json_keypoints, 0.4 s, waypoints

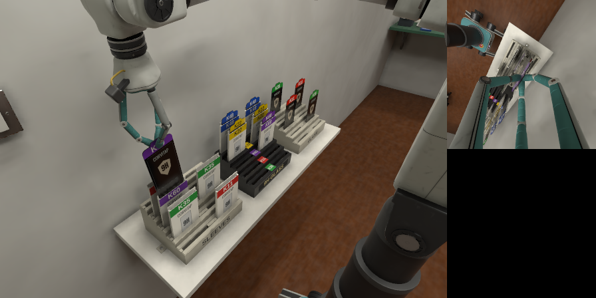R 490 175 350, 2 -10 -99, 100 1 1, 0, tips 0 -7 199, 4 3 199, -4 3 199. Base. Camera 65 448 698, 51 -61 -60, -76 -65 0
{"arm": {"points": [488.0, 186.8, 468.9, 479.9, 174.6, 349.4, 499.9, 174.9, 349.7], "thumb": [0.0, -6.6, 198.8], "index": [3.8, 3.2, 199.4], "middle": [-4.5, 3.2, 199.0]}, "base": [0.0, 0.0, 0.000]}

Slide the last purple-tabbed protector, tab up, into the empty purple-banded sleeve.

{"arm": {"points": [486.1, 155.3, 418.6, 472.8, 154.1, 298.4, 503.9, 154.6, 298.9], "thumb": [0.0, 6.2, 194.1], "index": [-13.1, -7.8, 191.4], "middle": [11.6, -6.8, 191.2]}, "base": [0.0, 0.1, 0.000]}
